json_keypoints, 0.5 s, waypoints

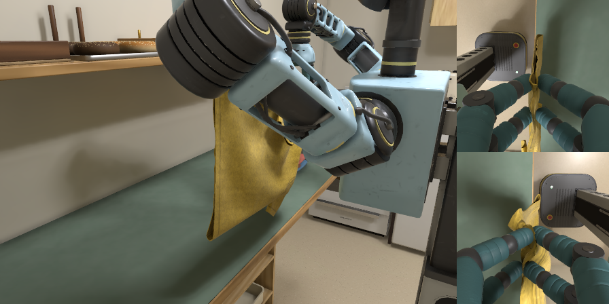R 309 -135 1166, -3 0 -100, -100 -2 3, 0, tips 19 -7 127, 19 5 132, -19 -3 128, -19 -17 129. L 304 228 1237, -3 0 -100, 100 1 -3, 0, tips 19 11 131, 19 -4 132, -19 -5 132, -19 10 132. Base. Camera -42 747 1315, 52 -80 -32, -84 -54 -1
{"right": {"points": [312.1, -135.3, 1286.1, 318.6, -135.3, 1165.8, 298.6, -135.6, 1166.4], "thumb": [18.6, -6.8, 127.2], "index": [18.6, 5.2, 132.1], "middle": [-18.6, -2.8, 127.7], "ring": [-18.6, -17.2, 129.2]}, "left": {"points": [307.4, 227.6, 1357.0, 314.1, 227.9, 1236.8, 294.1, 227.7, 1237.4], "thumb": [18.8, 10.9, 131.1], "index": [18.6, -4.3, 132.1], "middle": [-18.6, -5.2, 131.7], "ring": [-18.6, 10.3, 131.6]}, "base": [0.0, 0.0, 0.000]}

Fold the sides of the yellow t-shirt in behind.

{"right": {"points": [280.7, -135.7, 1285.4, 275.5, -135.8, 1165.1, 255.7, -136.2, 1167.6], "thumb": [18.9, 12.8, 116.3], "index": [18.6, -34.1, 99.7], "middle": [-18.6, -32.0, 102.4], "ring": [-18.6, 16.7, 108.5]}, "left": {"points": [275.1, 227.6, 1356.2, 270.0, 227.6, 1235.9, 250.1, 227.4, 1238.4], "thumb": [18.7, -17.6, 113.5], "index": [18.6, 36.4, 98.1], "middle": [-18.6, 33.3, 100.1], "ring": [-18.6, -30.1, 100.9]}}
